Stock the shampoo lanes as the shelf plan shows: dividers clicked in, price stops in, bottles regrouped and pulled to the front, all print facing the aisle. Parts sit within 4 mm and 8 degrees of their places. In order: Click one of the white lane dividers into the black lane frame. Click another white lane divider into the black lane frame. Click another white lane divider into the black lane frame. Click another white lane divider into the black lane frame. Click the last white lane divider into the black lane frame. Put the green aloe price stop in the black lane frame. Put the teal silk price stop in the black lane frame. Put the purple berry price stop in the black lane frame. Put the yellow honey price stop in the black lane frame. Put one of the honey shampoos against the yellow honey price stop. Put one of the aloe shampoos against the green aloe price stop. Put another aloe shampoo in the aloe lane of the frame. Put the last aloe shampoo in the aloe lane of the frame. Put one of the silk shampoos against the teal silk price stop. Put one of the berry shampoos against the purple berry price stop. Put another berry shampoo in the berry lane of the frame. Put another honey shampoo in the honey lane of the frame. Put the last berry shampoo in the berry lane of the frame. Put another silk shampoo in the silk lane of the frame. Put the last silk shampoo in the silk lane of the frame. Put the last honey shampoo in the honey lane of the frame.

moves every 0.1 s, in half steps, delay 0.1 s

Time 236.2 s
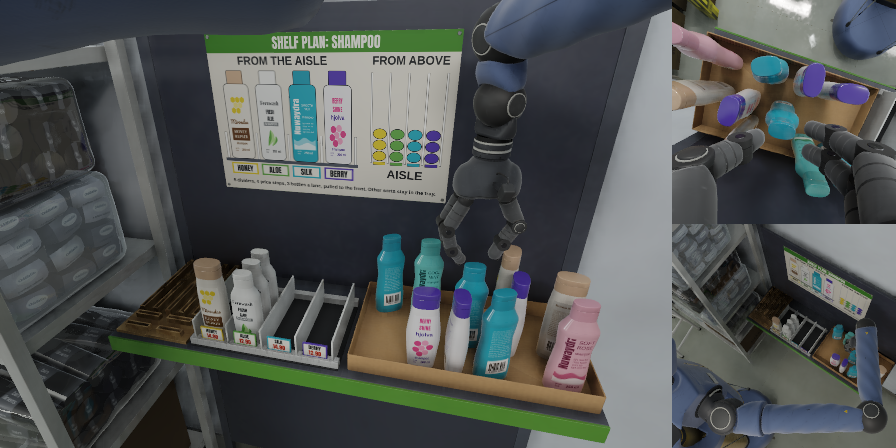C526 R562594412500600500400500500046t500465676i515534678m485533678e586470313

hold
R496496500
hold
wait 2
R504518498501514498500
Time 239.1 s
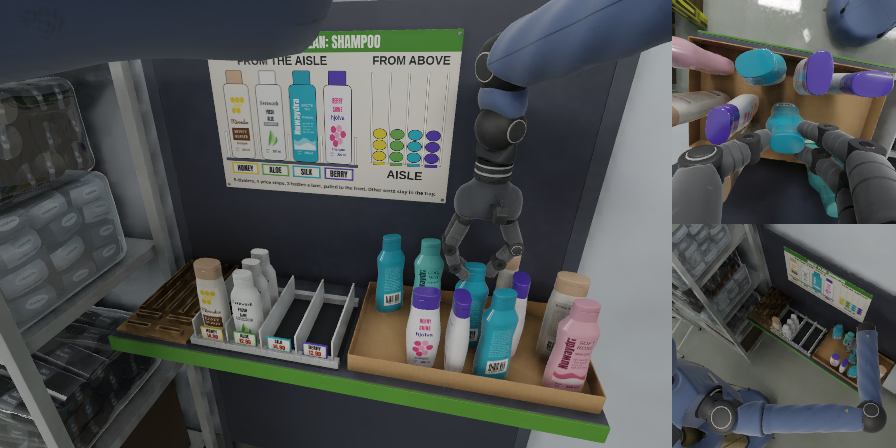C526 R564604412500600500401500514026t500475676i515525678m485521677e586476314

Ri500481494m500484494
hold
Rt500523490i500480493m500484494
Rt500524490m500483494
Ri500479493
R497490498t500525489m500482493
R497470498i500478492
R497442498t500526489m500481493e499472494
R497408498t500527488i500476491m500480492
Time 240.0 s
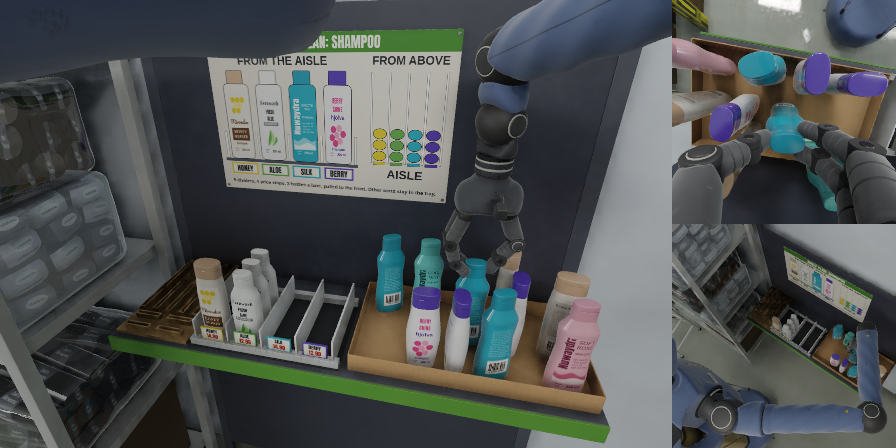C526 R564601412500600500401500514025t500475676i515525678m485521677e586475313

R494382498498498499500
R487372499498490499500
R474374500498478499500e493450496
R450384501498458499500e487448509
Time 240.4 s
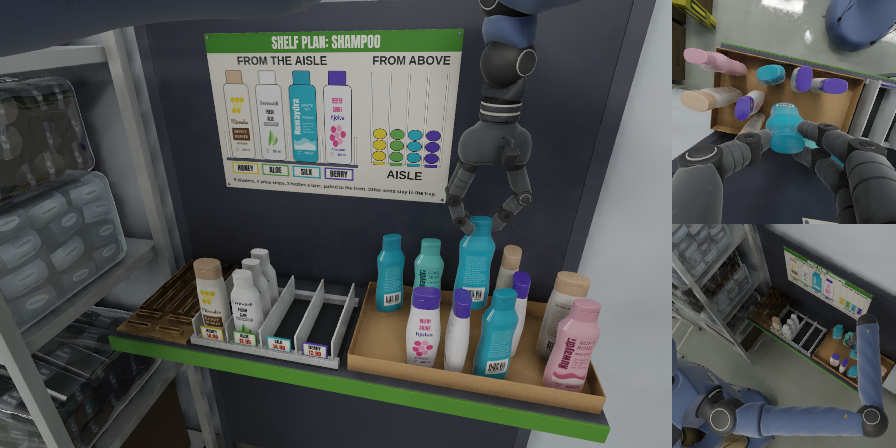C526 R562576411500600501400500508025t500476676i515525678m485521677e587466309

R425400502498436499500e483452520
R408426504497420501500e479458529
R397450502497410501500e478464536
R393472501497406501500e476472542
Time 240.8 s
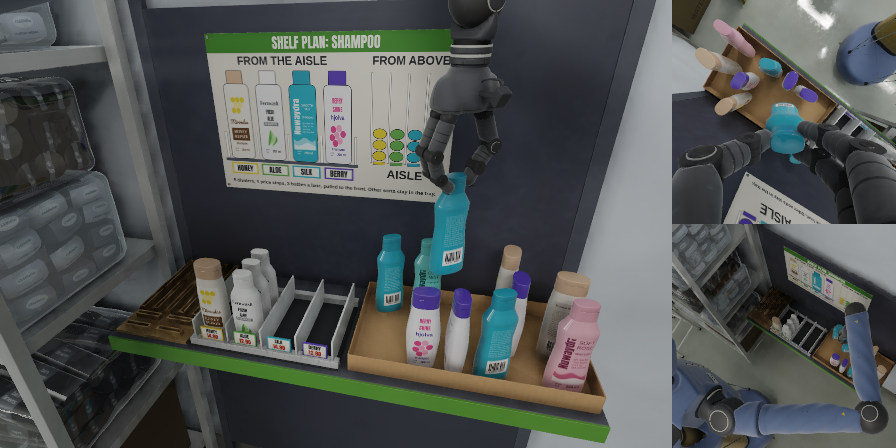C526 R546558412500600501409501459025t500476676i515525678m485521677e584455311

R394486499497406501500e475476543
R394494499499406502500e474482545
R396494500499406502500e473482547
R396494500499406502500e468482551
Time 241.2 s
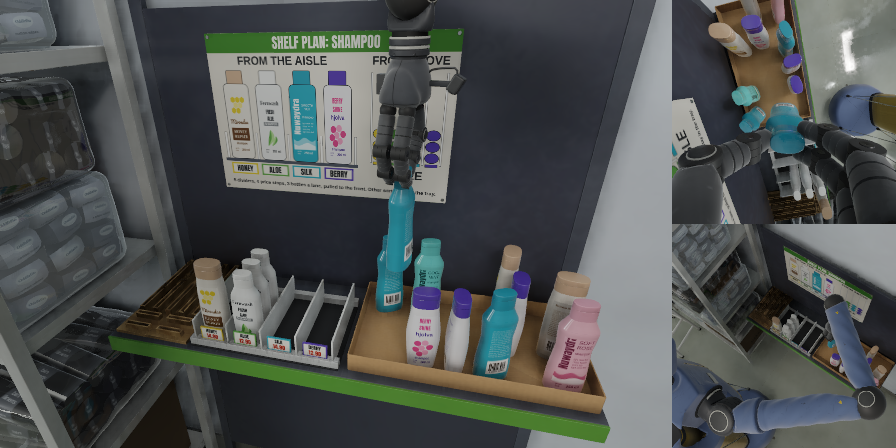C526 R523556413501600500458500409025t500476676i515525678m485521677e578448321

R396496500499406502500e464480553
R396496500499406502500e464482553
R393496501499406502500e461482554
R396502500499408502500e459486554
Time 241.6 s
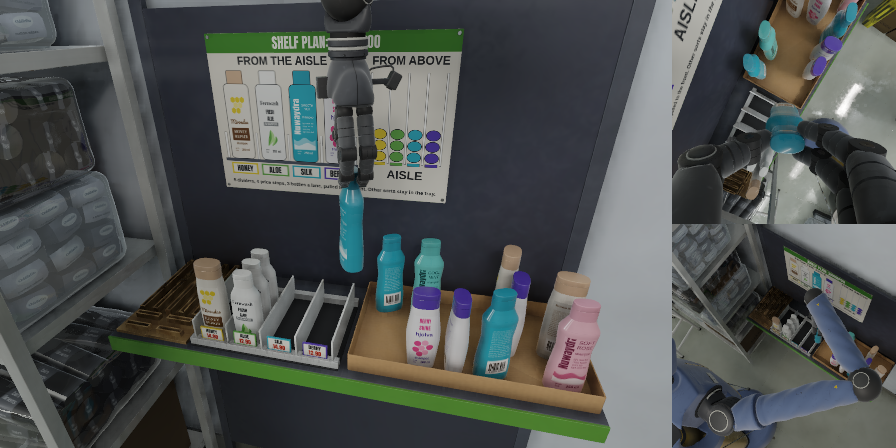C526 R501556413501600500529500404025t500476676i515525678m485521677e569443333

R397512499499408502500e454490558
R398530500501408503500e454500561
R403552500501412503500e451512566
R422578500499428502500
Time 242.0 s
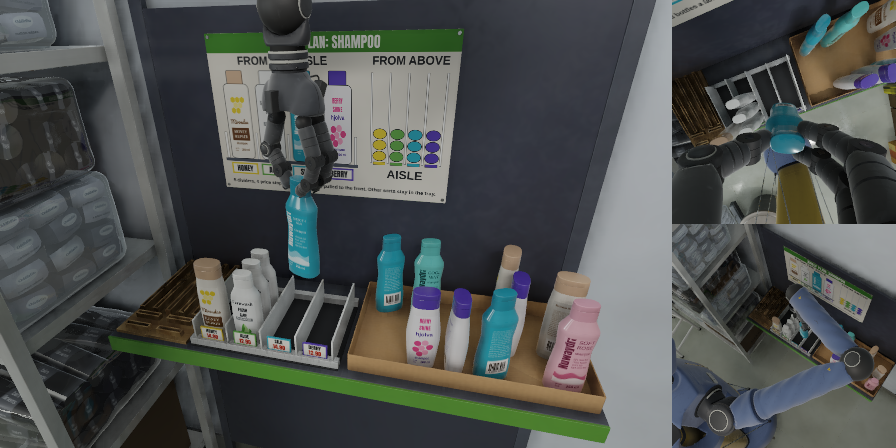C526 R479561414501600500584499445025t500476676i515525678m485521677e558439347

R443592500500448500500
R468584499502472501500
R488562497501490503500
R498532496
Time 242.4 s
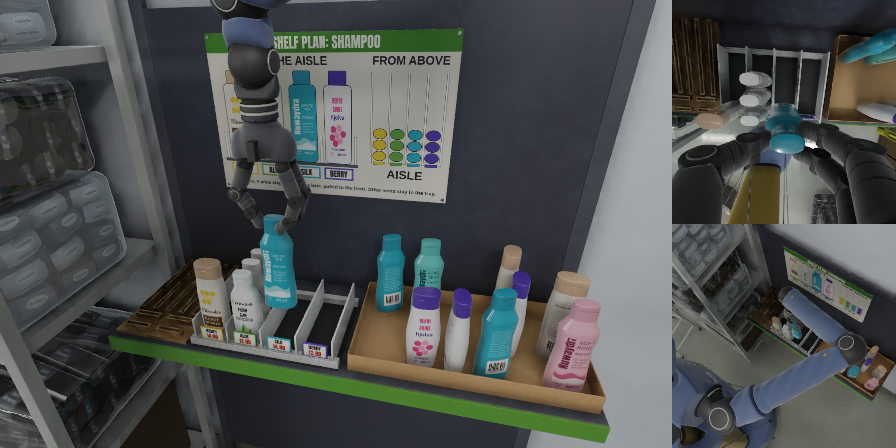C526 R468580414501600499597499476025t500476676i515525678m485521677e549447360

hold
R497494498503500499500
hold
hold
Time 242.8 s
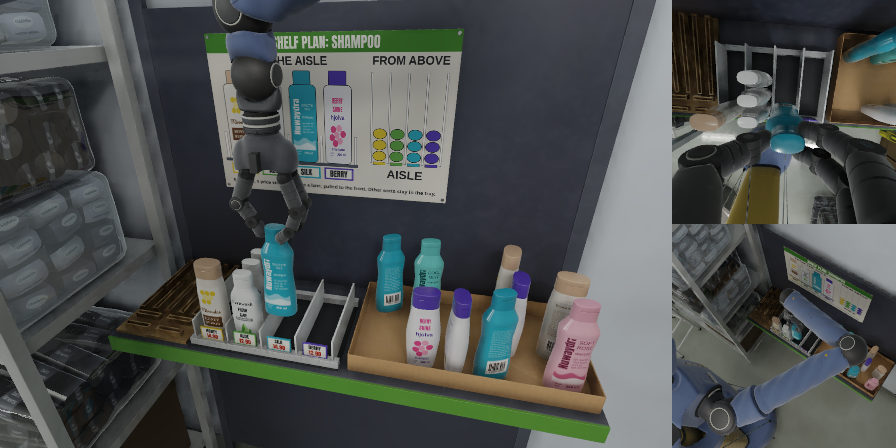C526 R468583414500600500597500477025t500476676i515525678m485521677e550451361

hold
hold
R498498499
hold
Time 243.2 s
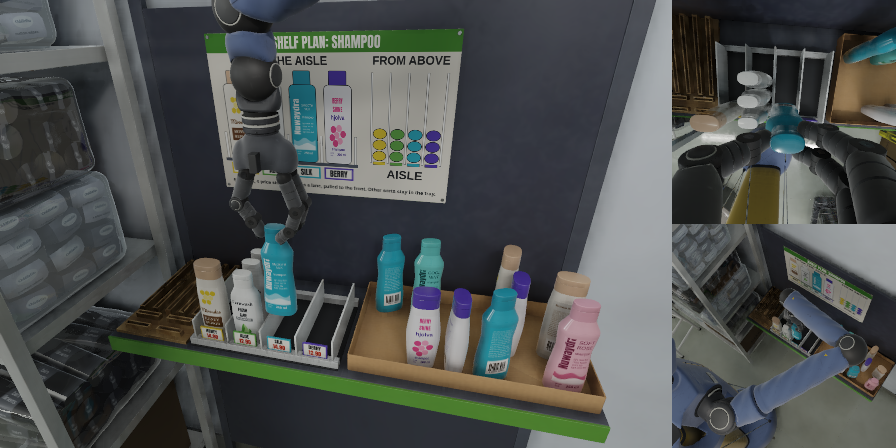C526 R468583414500600500597500477025t500476676i515525678m485521677e550451361

hold
hold
R499512494501502498500
R500530493499504497500e496518510
R496544491e497524512
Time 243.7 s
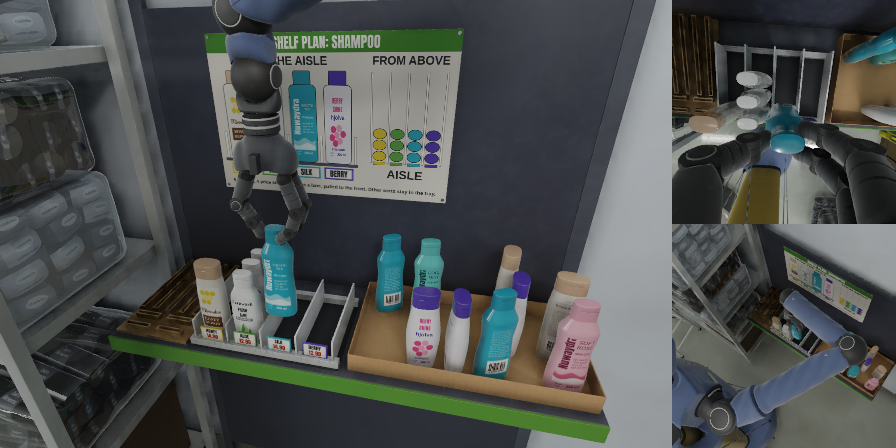C526 R468584414501600500597499476025t500476676i515525678m485521677e550452362

R495550490
R496552488501500498500
R496546488
R496534491
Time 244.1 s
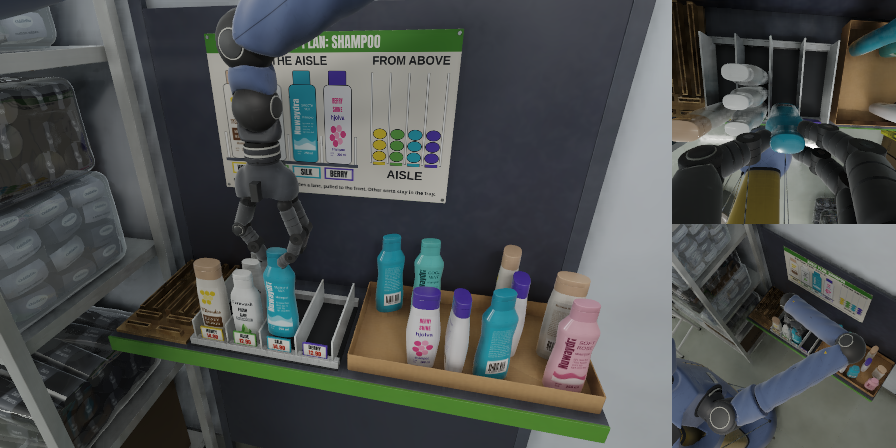C526 R468596412502600500597498475025t500476676i515525678m485521677e548458365

R497524493
R496518495
R497514498
R498506499
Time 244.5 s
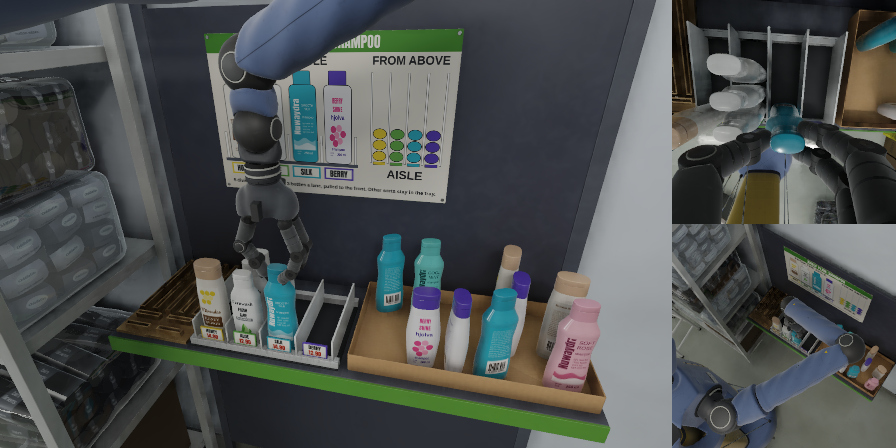C526 R468603411502600500597498475025t500476676i515525678m485521677e548463366

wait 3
Rt500514495i500487496m500490497
Rt500500501i500499500m500499500
Rt500499500i500501500m500501500
Rt500498500i500503500m500503500
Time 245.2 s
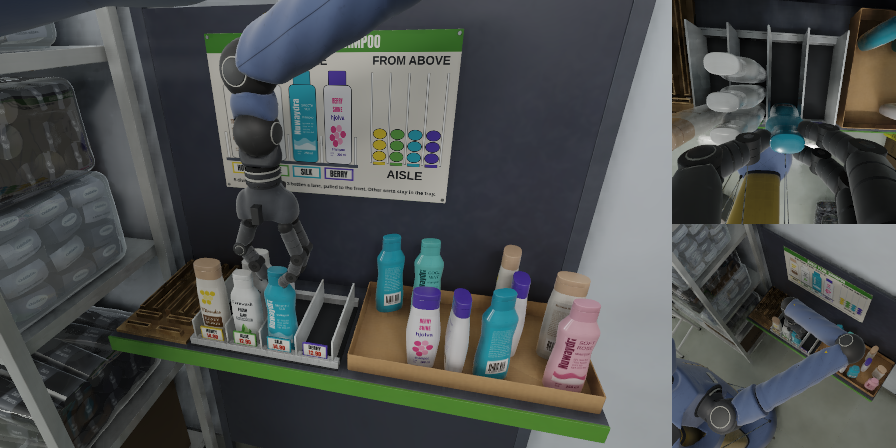C526 R468604411502600500597498475027t500474676i515526678m485522678e548464367

Rt500497500i500504500m500504500
Rt500497500
Rm500503500
Rt500500499
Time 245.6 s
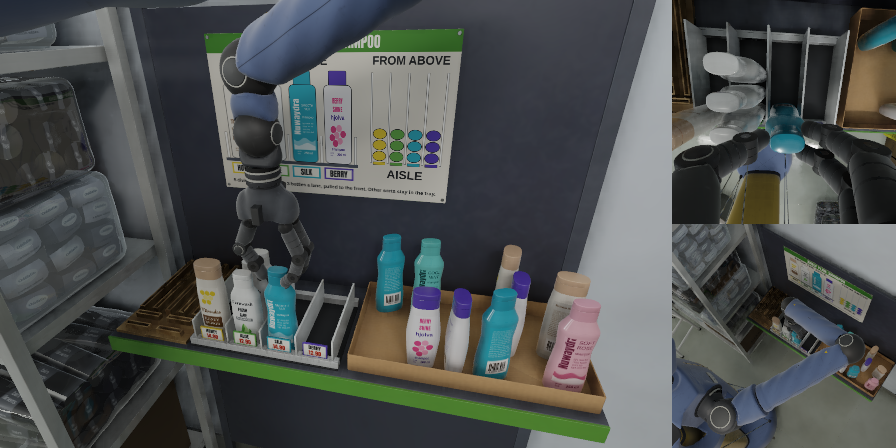C526 R468604411502600500597498475034t500471676i515530678m485525678e548464367

Ri500499500
R497496498
R497494498
Rm500499500
R498482499
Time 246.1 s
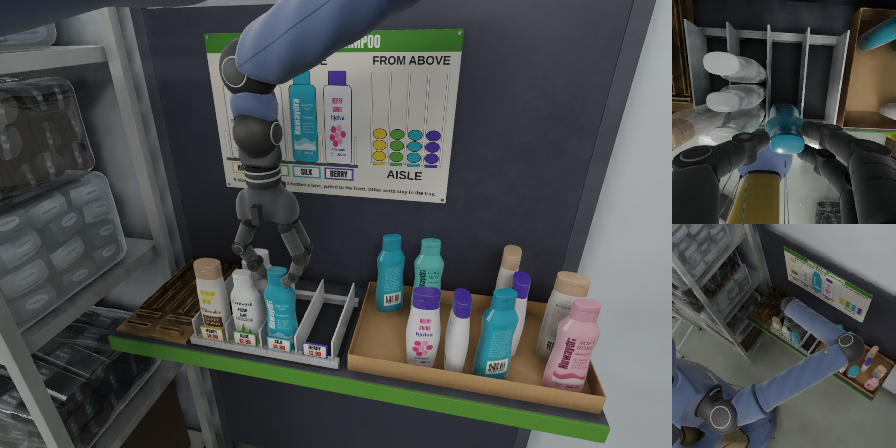C526 R468604411502600500597498475034t500472675i515529678m485526678e548464367

R498460499e504476490
R515448495500510500500e519466474
R542454489500528500500
R576470481500546500500t500499501i500501500m500503500
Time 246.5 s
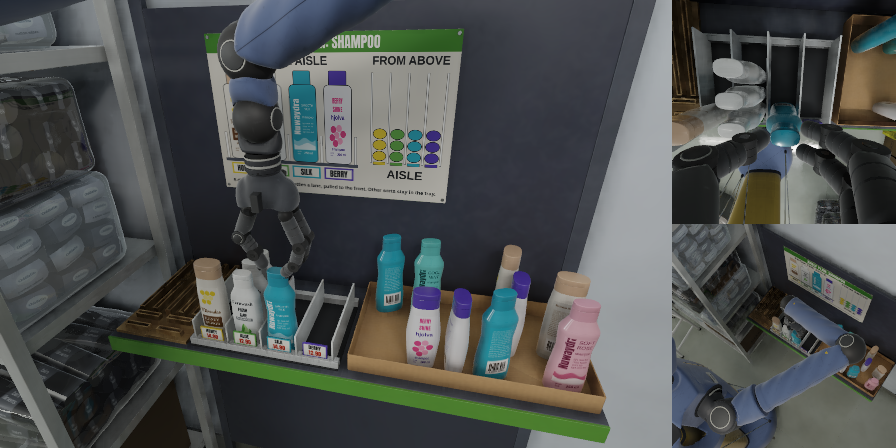C526 R470597411502600500596498472034t500472675i515529678m485526678e550459364

R604486478500560500500t500498501m500504500
R619496476500570500500t500498501e582516407
R620498474500572500500e578516403
R618496475500572500500e567516405
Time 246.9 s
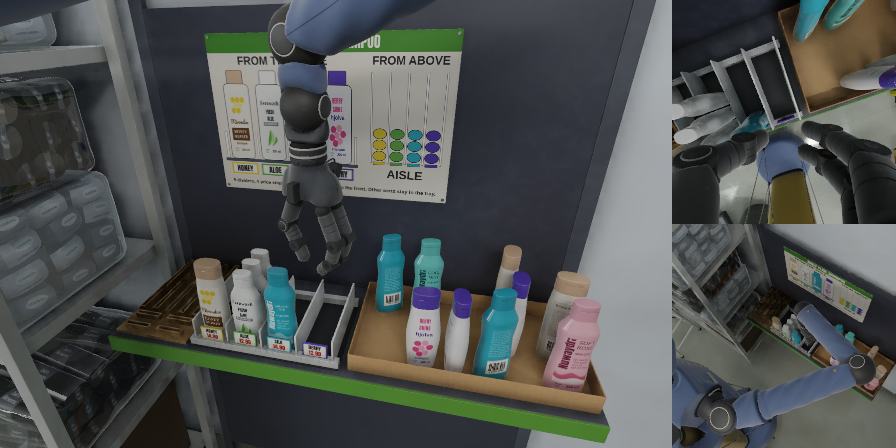C526 R491594407501600500575499434037t500470676i515530678m485529678e566460346

R616496476500572500500t500499500
R616496476501570498500
R616500474501568498500e548522409
R604502478501562498500
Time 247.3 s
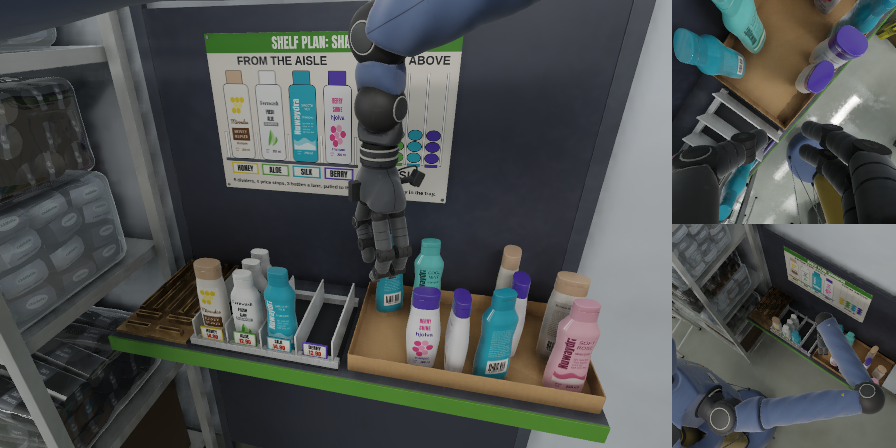C526 R518593401500600500530500405038t500469676i515530678m485529678e580464325

R579502484501548498500
R549500490499530497500
hold
R498498499
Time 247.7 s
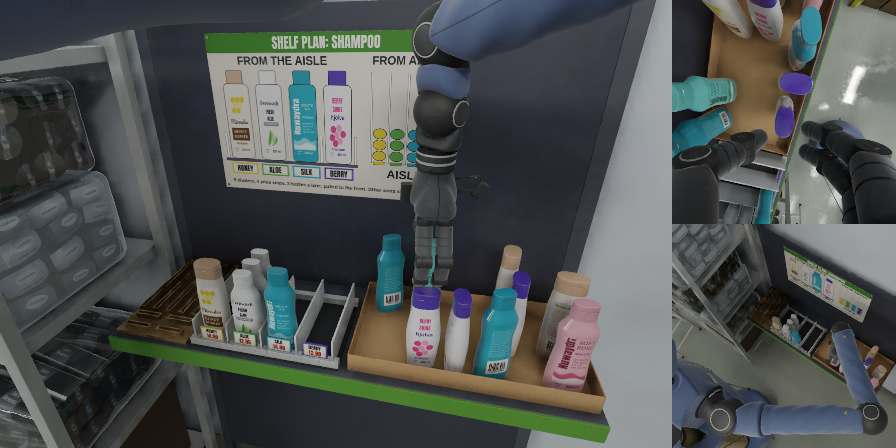C526 R536594398500600500494500400039t500469676i515530678m485529678e586467311

hold
R498496496500500500500
R499496497
hold
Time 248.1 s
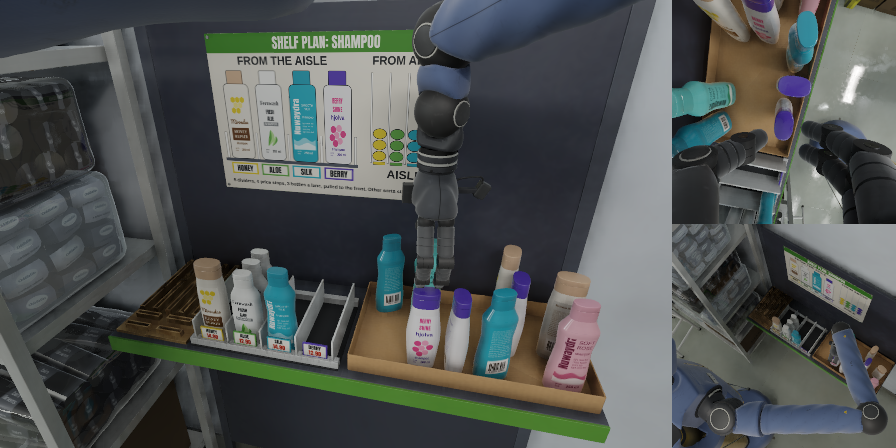C526 R537594397500600500493500400039t500469676i515530678m485529678e586467311

R498508499
R502524501500502500500
R504538500
R503544499501502498500e500518507
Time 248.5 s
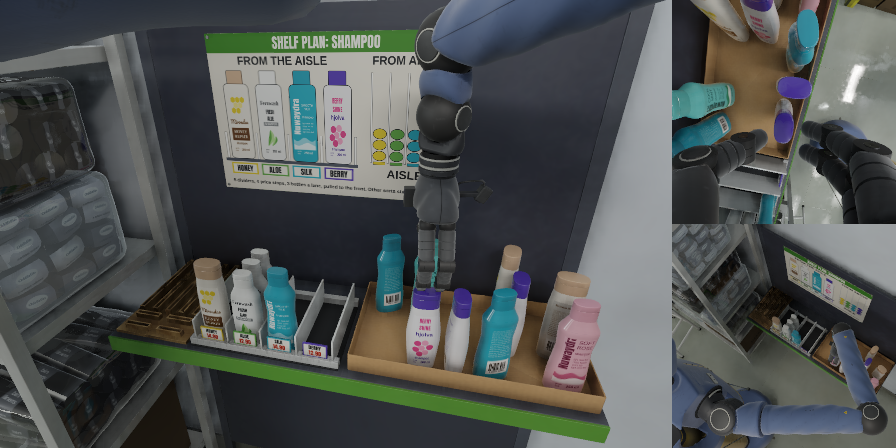C526 R537597398500600500492500400039t500469676i515530678m485529678e586468312

R501540498503502499500e501522506
R498530499e503528502
R497518498e503524499
Re501516498
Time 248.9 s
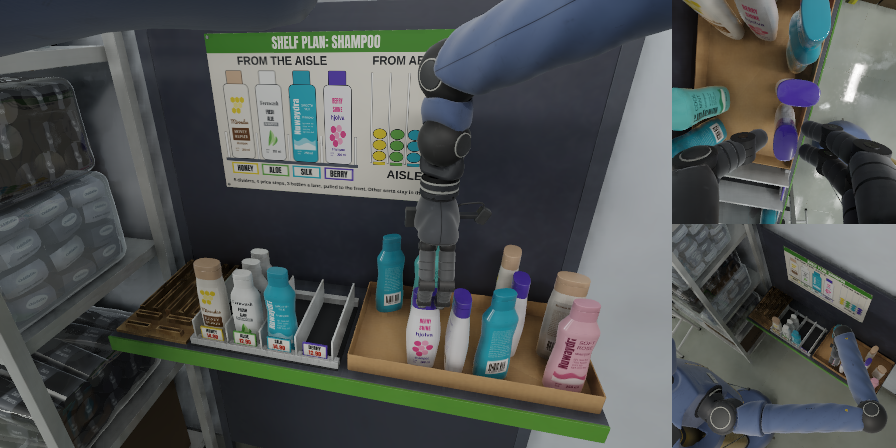C526 R538606398500600500491500400039t500469676i515530678m485530678e586473314

hold
hold
hold
hold
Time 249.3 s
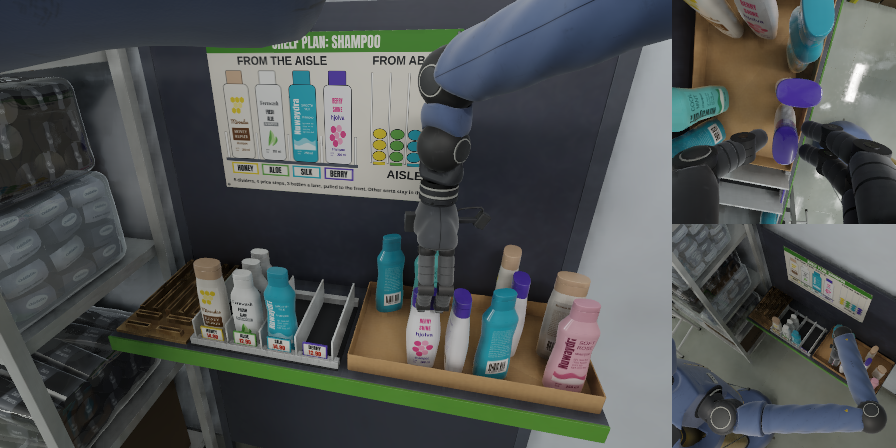C526 R538607398500600500491500400039t500469676i515530678m485530678e586474313

hold
hold
R497496498
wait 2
Rt500504500i500496500m500497500
Ri500495500m500496500
Rt500504500i500495500
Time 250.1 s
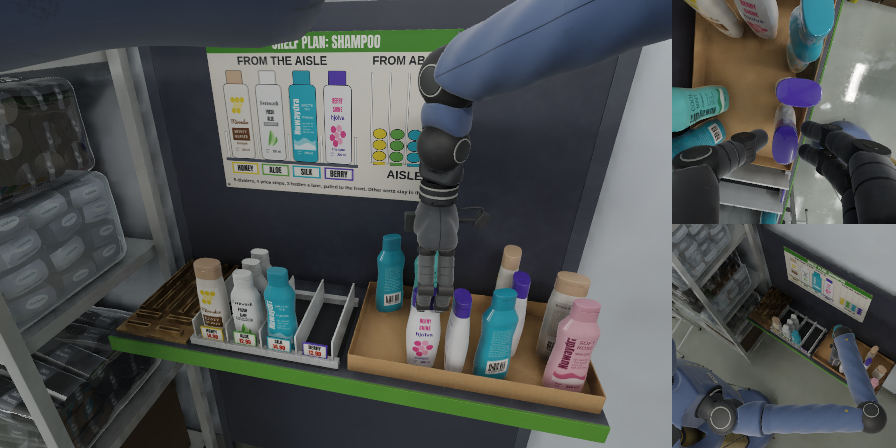C526 R538607398500600501491501400035t500471676i515528678m485528678e586474313

Rt500504500i500495500m500496500
Rt500504500i500495500m500496500
Rt500504500i500495500m500496500
Rt500501500i500495500m500496500
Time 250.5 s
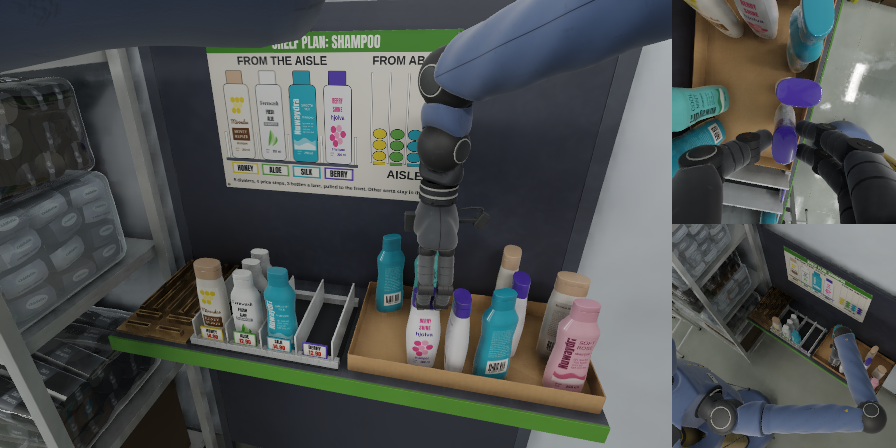C526 R538607398500600501491501400025t500475676i515522678m485524678e586474313

Rt500505498i500496498m500497499
Rt500516494i500488495m500489496
Rt500527488i500481492m500481493
Rt500528487i500478491m500479492
Rt500528487m500478492
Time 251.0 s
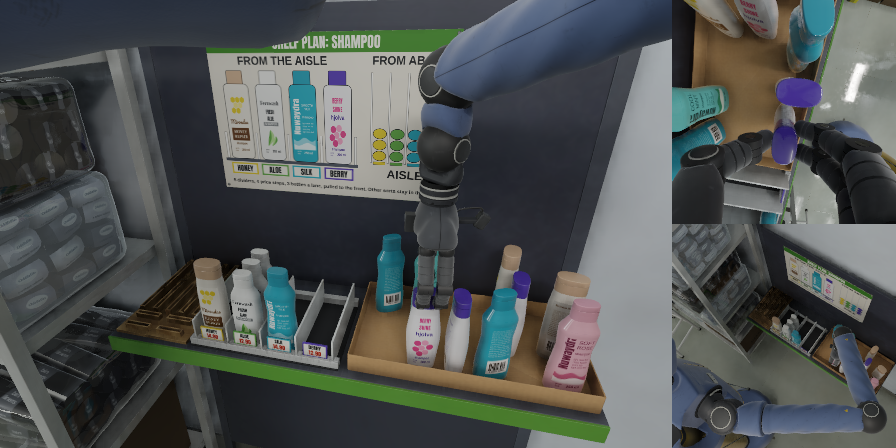C526 R538608398500600500491500400021t500478676i515521678m485522677e586474313

hold
Ri500478491
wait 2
R494470498
R487444501
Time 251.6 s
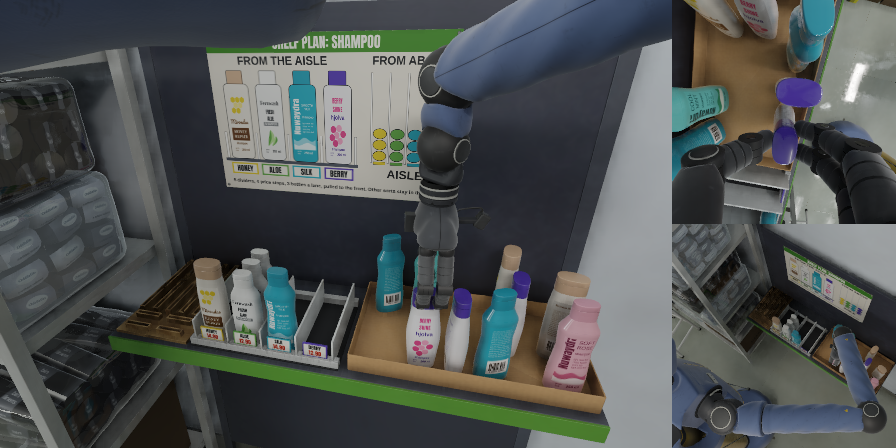C526 R538607398500600500491500400021t500478675i515521678m485522678e586474313

R468420506500502500500
R443410509498506499500e486462522
R414422517498508499500e475462548
R393448523498508499500e466472569
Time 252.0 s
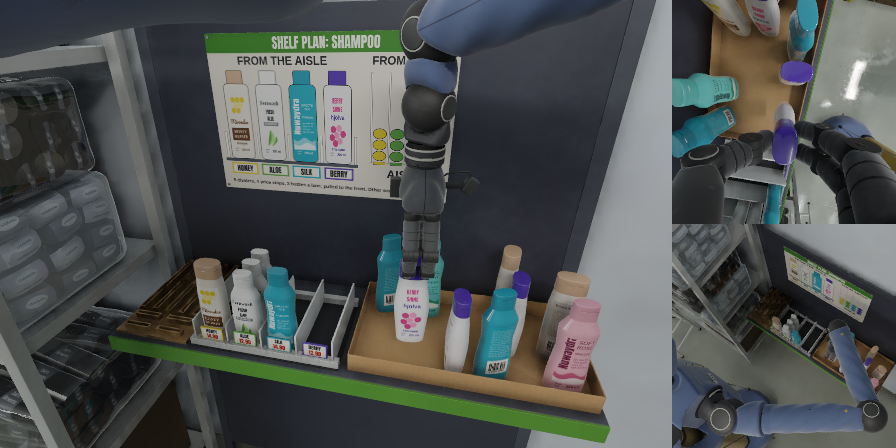C526 R529591400500600501488501401021t500478675i515521678m485522678e585468314

R382474525498508499500e462482580
R381488524500510500500e453490586
R384496524499510502500e452498583
R387496521499510502500e448500583
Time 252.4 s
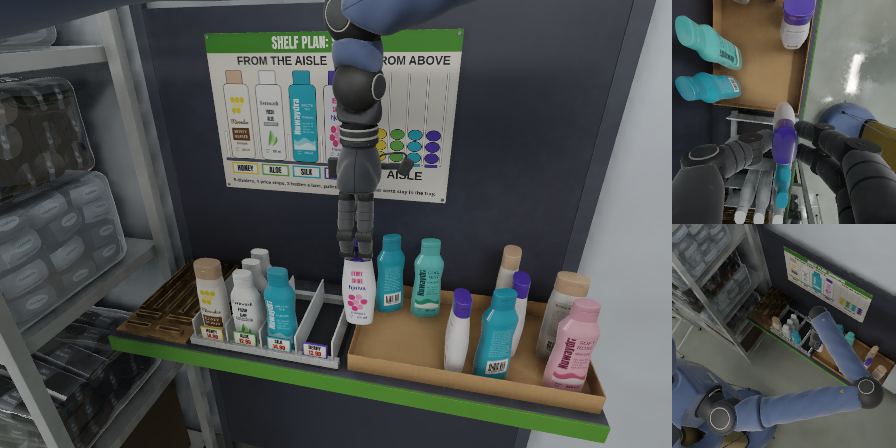C526 R504586405501600500481501402021t500478675i515521678m485522678e576463331

R407500517500508500500e458502566
R434502511500504500500e468506546
R466498505e488506519
R488496500e502508501
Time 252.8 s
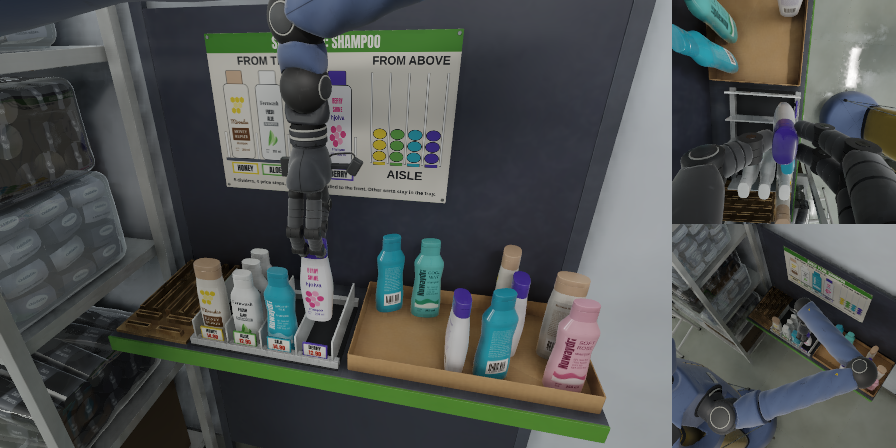C526 R487587409501600500476500403021t500478675i515521678m485522678e566462347

Re505504496
hold
R497498501
R501512498499500502500
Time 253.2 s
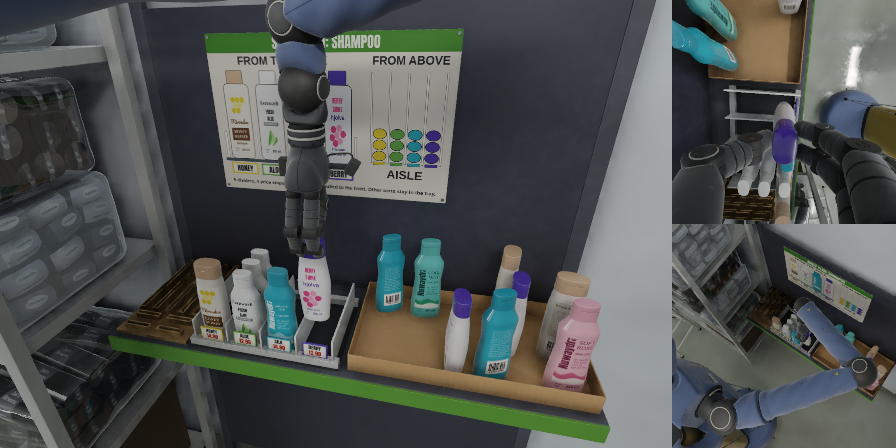C526 R487587409500600500476500403021t500478675i515521678m485522678e565462348

R505530496496498502500
R505546492
R499552490500498500500
R496552488e502532504
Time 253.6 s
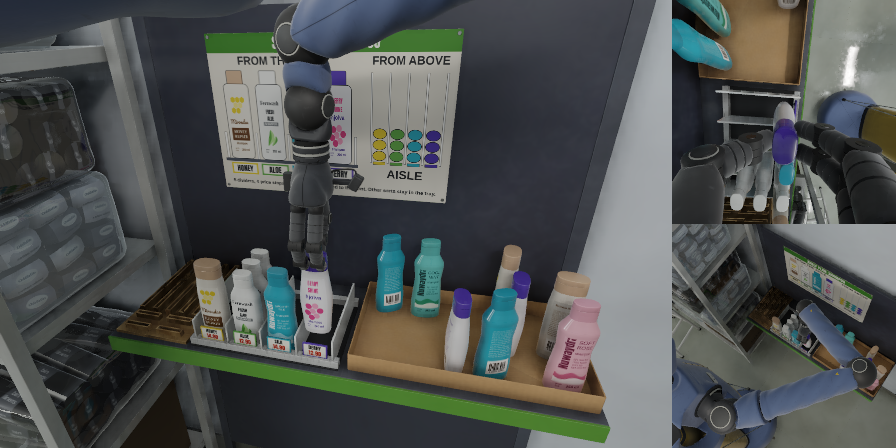C526 R488595408499600498478498403021t500478675i515521678m485522678e566467348

R495546490e498526506
R496534491
R494524494
R495516497
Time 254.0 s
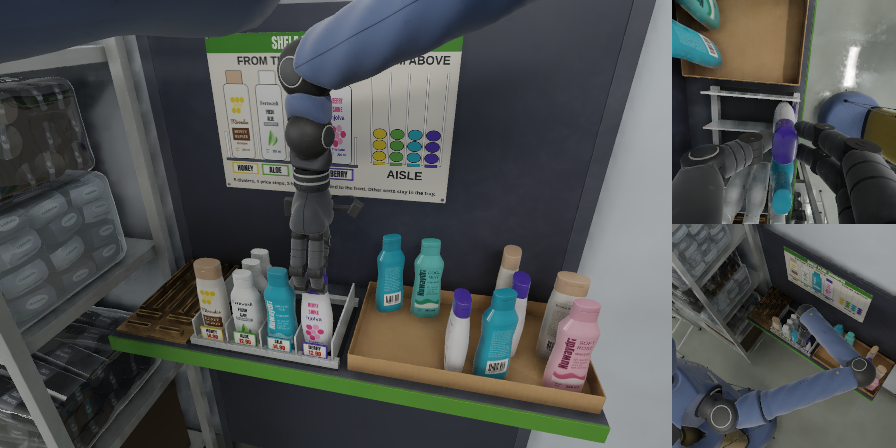C526 R488605407500600498478498402021t500478675i515521678m485522678e565473350

R498514496
hold
R497502498
hold
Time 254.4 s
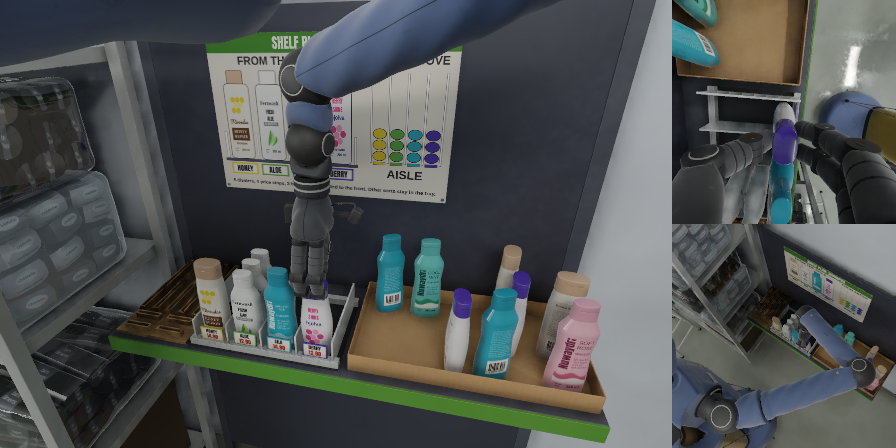C526 R487608406499600498478498403021t500478675i515521678m485522678e566475350

Rt500526488m500477491
Rt500520492i500483494m500483494
Rt500507498i500494498m500494498
Rt500499500i500501500m500501500
Rt500498500i500502500m500502500
Rt500497500i500503500m500503500
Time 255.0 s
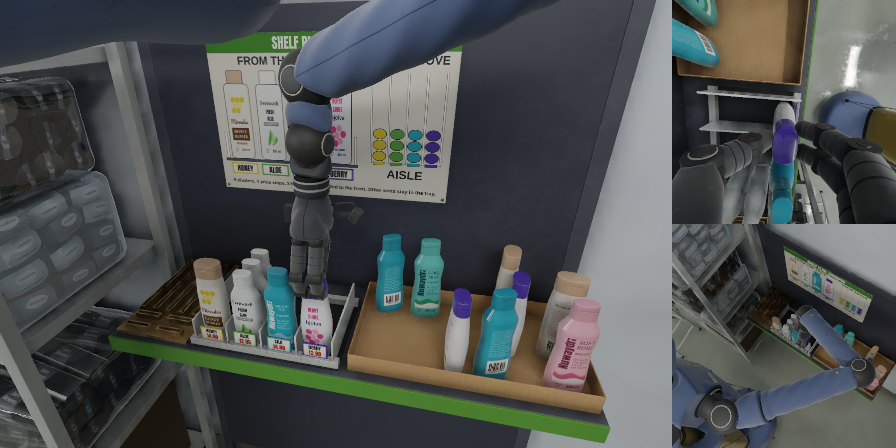C526 R487608407499600498478498402024t500477676i515522678m485524678e565475350

Rt500496500i500504500m500504500
Rt500486500i500514500m500512500
Rt500486501i500514500m500512500
hold
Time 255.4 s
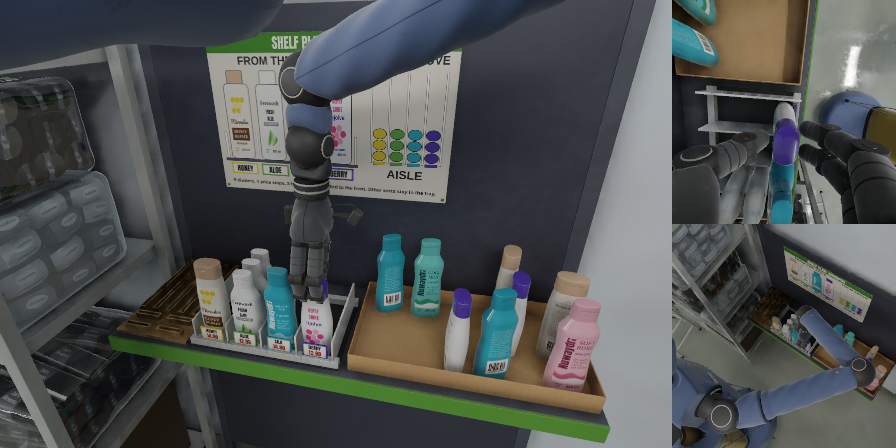C526 R487608407499600498478498402041t500467676i515531678m485531678e565475351

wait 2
R498496499
hold
R498494499
R497490498
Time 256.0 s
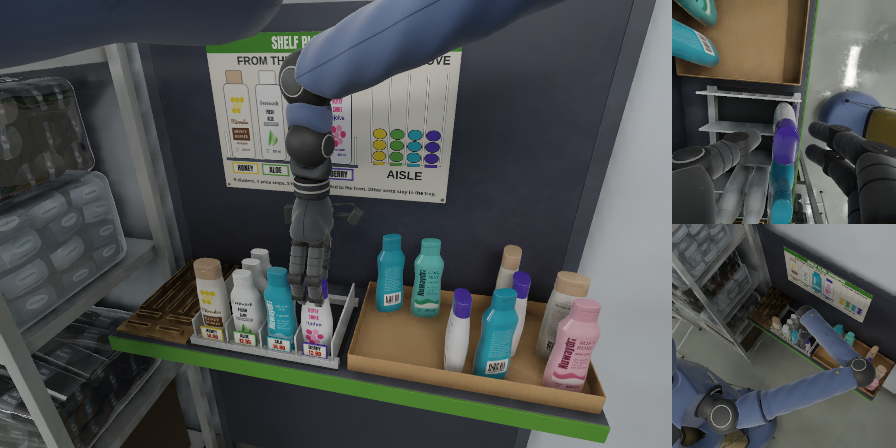C526 R487608407499600498478498402055t500461677i515538678m485538678e565475350

R502474497
R510458495500502500500
R537446490500504500500
R566442485501508498500e541470436
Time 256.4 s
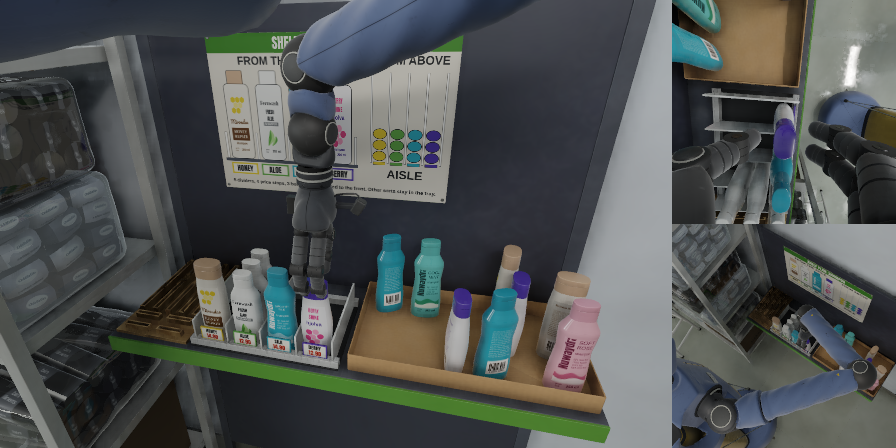C526 R490602406499600499477498403055t500461677i515538678m485538678e567472348

R590456481500510500500e546478423
R603472480500510500500e553492413
R610484479501512498500e547500414
R608492478501512498500
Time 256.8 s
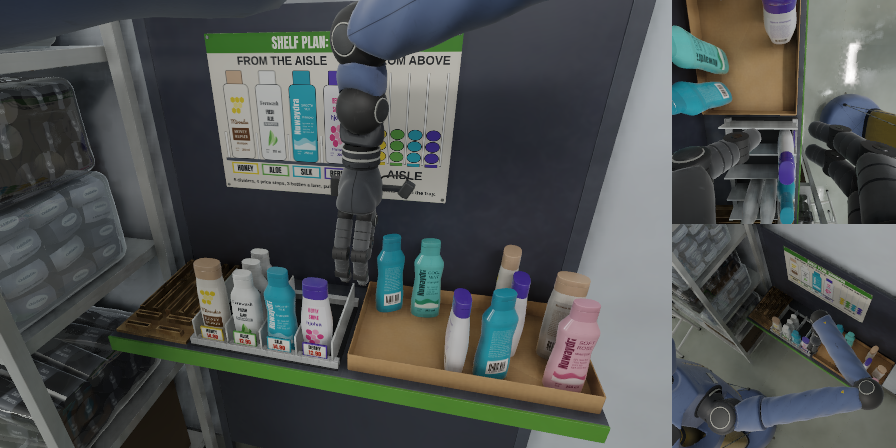C526 R511594402499600500470499405055t500461677i515539678m485538678e577468331

R608496478499512497500
R608496478499512497500
R605498479501512498500e529512428
R600500480501510498500e524508435
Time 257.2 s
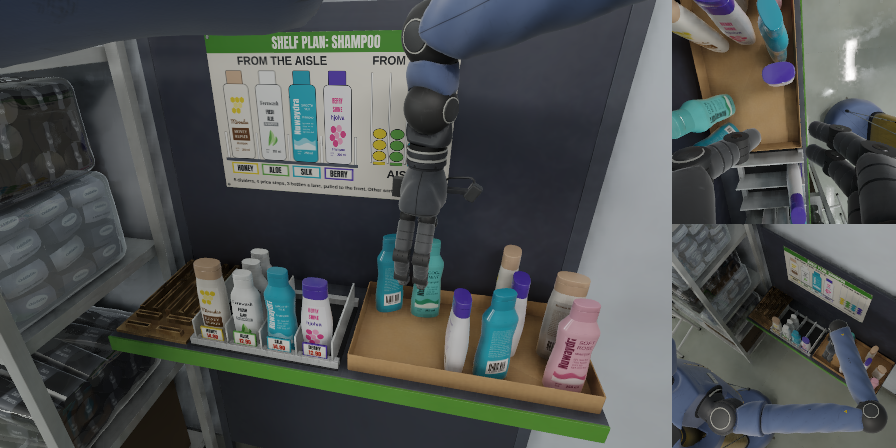C526 R535594398500600500461499408055t500461677i515539678m485538678e586470313

R582500483501508498500e516510451
R555502487501506498500e511508464
R526500493501504498500e505506482
R506496499
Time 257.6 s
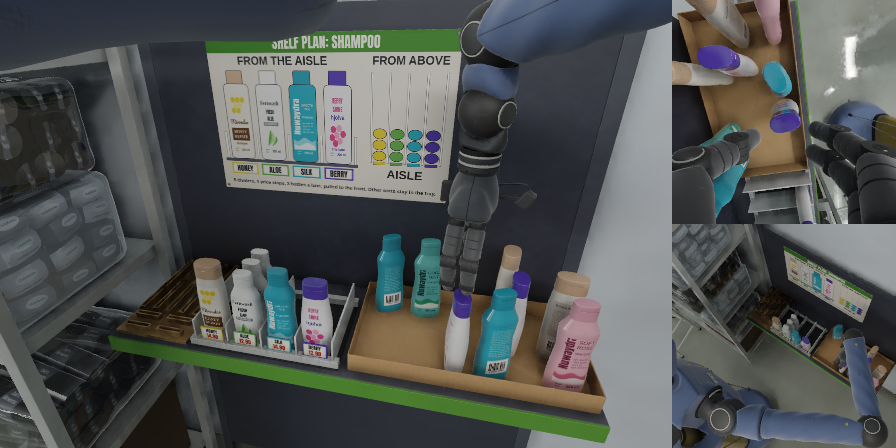C526 R552594395499600500456500410055t500461677i515538678m485538678e590471301

hold
hold
R497494498500484500500
R498492496500468500500
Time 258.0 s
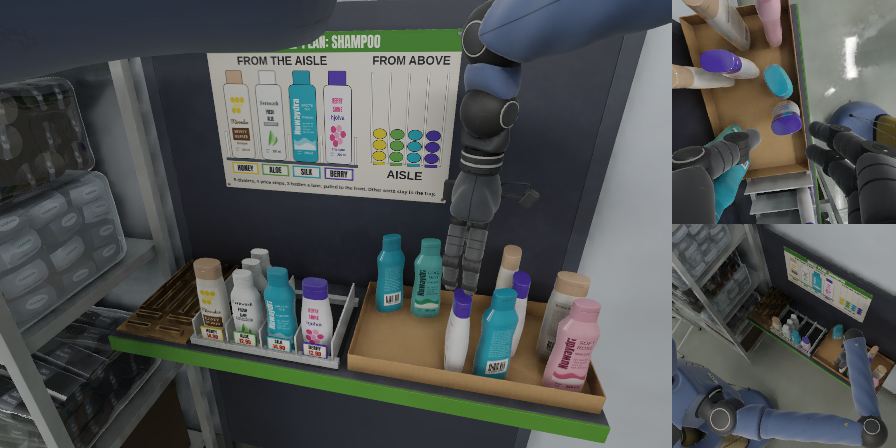C526 R552594395500600500457500410055t500461677i515539678m485538678e590471300

R498496496500464500500
R498502496500466500500
R497502498501478498500
hold
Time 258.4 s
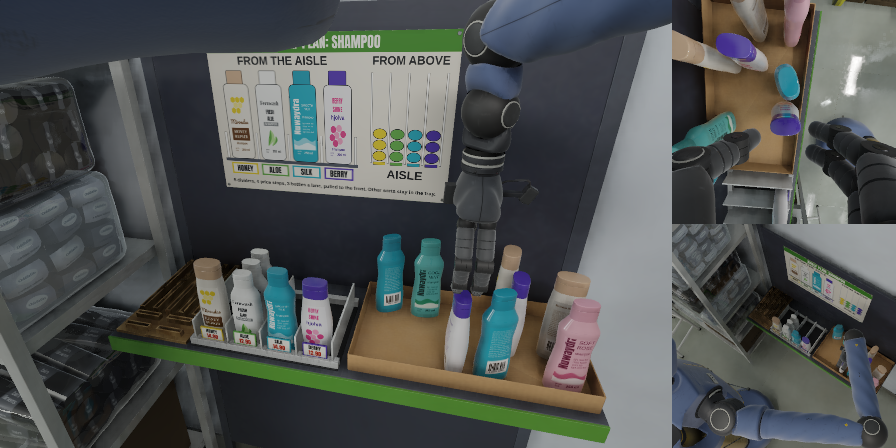C526 R552594394500600500482500402055t500461677i515539678m485538678e590471300

R497496498500500500500
hold
R497500498
R498516499500498500500
R499532497
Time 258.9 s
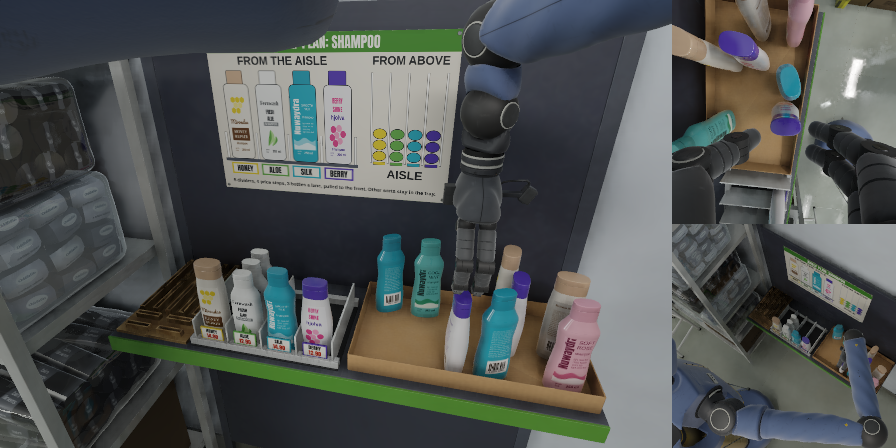C526 R552595394500600500483500402055t500461677i515539678m485538678e590471300

R500544496500498500500e498516515
R499544497500498500500
R498536499500498500500
R497526498
